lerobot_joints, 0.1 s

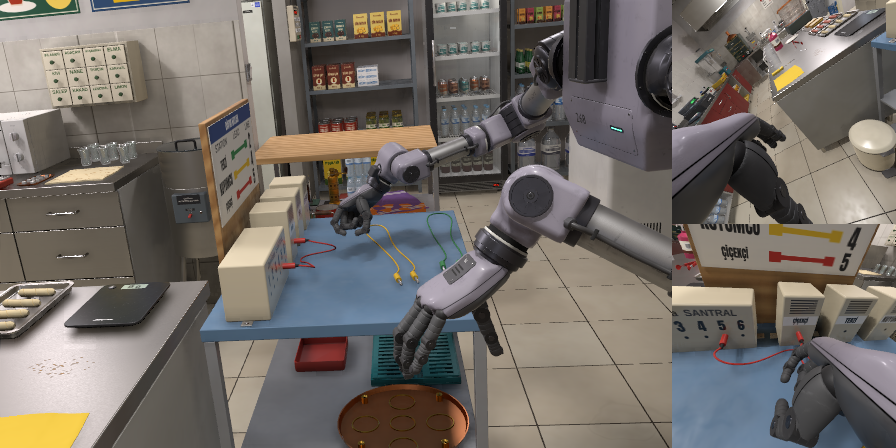R joints -19 62 102 47 -40 66, 455 -524 77, 19 43 -88, 79 -60 -12, 11, tips 16 29 108, 23 65 110, 5 44 74, -11 40 66, -27 37 59. L joints 3 52 129 -139 84 -150, 412 289 186, 0 0 -100, -100 0 0, 96, tips 15 12 123, 26 -105 124, 5 -106 125, -16 -106 122, -40 -102 103. Torso joints 527. Base. Camera 585 1001 596, -6 -95 -30, -99 9 -9
{"right_j1.pos": -19.0, "right_j2.pos": 62.0, "right_j3.pos": 102.1, "right_j4.pos": 46.6, "right_j5.pos": -39.5, "right_j6.pos": 65.7, "right_grip.pos": 11, "right_thumb_x.pos": 15.5, "right_thumb_y.pos": 28.6, "right_thumb_z.pos": 108.4, "right_index_x.pos": 22.5, "right_index_y.pos": 64.9, "right_index_z.pos": 109.8, "right_middle_x.pos": 5.0, "right_middle_y.pos": 43.7, "right_middle_z.pos": 73.8, "right_ring_x.pos": -11.3, "right_ring_y.pos": 40.3, "right_ring_z.pos": 65.9, "right_little_x.pos": -27.0, "right_little_y.pos": 37.4, "right_little_z.pos": 59.4, "left_j1.pos": 3.0, "left_j2.pos": 52.3, "left_j3.pos": 129.3, "left_j4.pos": -138.6, "left_j5.pos": 83.7, "left_j6.pos": -149.7, "left_grip.pos": 100, "left_thumb_x.pos": 15.0, "left_thumb_y.pos": 12.0, "left_thumb_z.pos": 123.1, "left_index_x.pos": 25.9, "left_index_y.pos": -105.4, "left_index_z.pos": 124.4, "left_middle_x.pos": 5.0, "left_middle_y.pos": -106.2, "left_middle_z.pos": 125.3, "left_ring_x.pos": -16.1, "left_ring_y.pos": -106.3, "left_ring_z.pos": 121.7, "left_little_x.pos": -39.7, "left_little_y.pos": -102.0, "left_little_z.pos": 103.2, "t1.pos": 527.4, "forward.pos": 0.0, "left.pos": 0.0, "turn_left.pos": 0.0}

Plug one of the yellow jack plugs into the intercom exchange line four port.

{"right_j1.pos": -25.5, "right_j2.pos": 66.9, "right_j3.pos": 104.8, "right_j4.pos": 54.5, "right_j5.pos": -31.9, "right_j6.pos": 56.7, "right_grip.pos": 11, "right_thumb_x.pos": 14.9, "right_thumb_y.pos": 28.7, "right_thumb_z.pos": 108.6, "right_index_x.pos": 22.7, "right_index_y.pos": 64.9, "right_index_z.pos": 109.8, "right_middle_x.pos": 5.0, "right_middle_y.pos": 43.7, "right_middle_z.pos": 74.0, "right_ring_x.pos": -11.5, "right_ring_y.pos": 40.3, "right_ring_z.pos": 66.0, "right_little_x.pos": -27.2, "right_little_y.pos": 37.4, "right_little_z.pos": 59.5, "left_j1.pos": 3.0, "left_j2.pos": 52.2, "left_j3.pos": 129.4, "left_j4.pos": -138.6, "left_j5.pos": 83.7, "left_j6.pos": -149.7, "left_grip.pos": 100, "left_thumb_x.pos": 15.0, "left_thumb_y.pos": 12.0, "left_thumb_z.pos": 123.1, "left_index_x.pos": 25.9, "left_index_y.pos": -105.4, "left_index_z.pos": 124.4, "left_middle_x.pos": 5.0, "left_middle_y.pos": -106.2, "left_middle_z.pos": 125.3, "left_ring_x.pos": -16.1, "left_ring_y.pos": -106.3, "left_ring_z.pos": 121.7, "left_little_x.pos": -39.7, "left_little_y.pos": -102.0, "left_little_z.pos": 103.2, "t1.pos": 527.4, "forward.pos": -0.1, "left.pos": 0.0, "turn_left.pos": 0.0}
